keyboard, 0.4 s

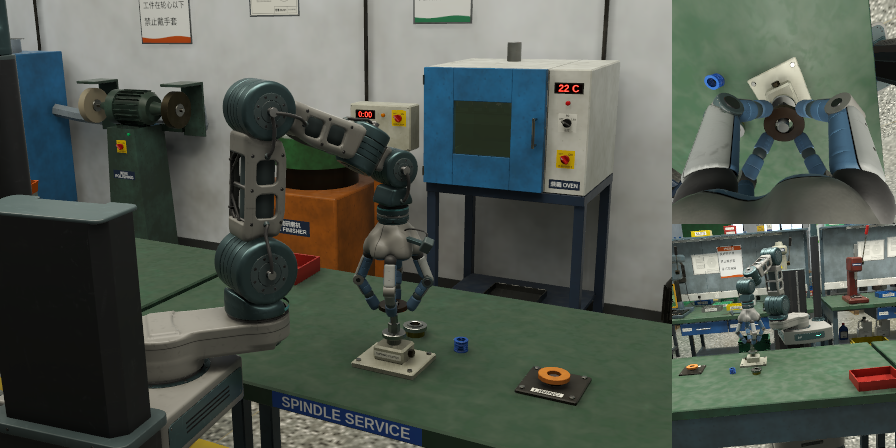R 97 551 1463, 0 100 0, -98 0 18, 49, tips 0 -33 157, 34 0 157, 0 35 157, -34 0 157. Base. Camera 678, -1 26 97, 100 2 0

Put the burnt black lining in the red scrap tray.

> a17 r41 w41 i1 q1 x14
